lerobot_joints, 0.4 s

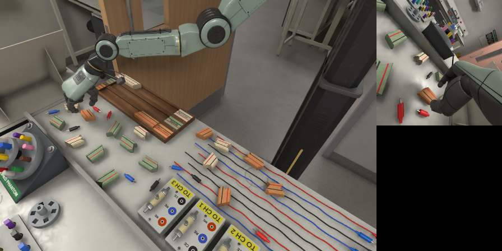R joints -37 38 50 8 -47 -43, 670 472 63, 32 -12 -94, 34 94 0, 25, tips 20 26 148, 20 87 150, 8 52 90, -13 48 80. Torso joints 817. Base. Camera 26 851 637, 32 -62 -72, -87 -49 3
{"j1.pos": -37.4, "j2.pos": 38.2, "j3.pos": 49.7, "j4.pos": 7.8, "j5.pos": -47.4, "j6.pos": -42.9, "grip.pos": 21, "thumb_x.pos": 19.8, "thumb_y.pos": 25.9, "thumb_z.pos": 148.2, "index_x.pos": 19.9, "index_y.pos": 87.0, "index_z.pos": 149.9, "middle_x.pos": 8.0, "middle_y.pos": 52.1, "middle_z.pos": 89.7, "ring_x.pos": -13.4, "ring_y.pos": 48.4, "ring_z.pos": 79.5, "t1.pos": 816.7, "forward.pos": 0.0, "left.pos": 0.0, "turn_left.pos": 0.0}

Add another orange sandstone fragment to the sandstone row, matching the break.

{"j1.pos": -37.5, "j2.pos": 38.4, "j3.pos": 47.9, "j4.pos": 7.6, "j5.pos": -45.5, "j6.pos": -42.5, "grip.pos": 21, "thumb_x.pos": 19.9, "thumb_y.pos": 25.7, "thumb_z.pos": 148.2, "index_x.pos": 19.8, "index_y.pos": 86.2, "index_z.pos": 149.8, "middle_x.pos": 7.9, "middle_y.pos": 52.1, "middle_z.pos": 89.9, "ring_x.pos": -12.9, "ring_y.pos": 48.2, "ring_z.pos": 79.6, "t1.pos": 816.7, "forward.pos": -0.1, "left.pos": 0.0, "turn_left.pos": 0.0}
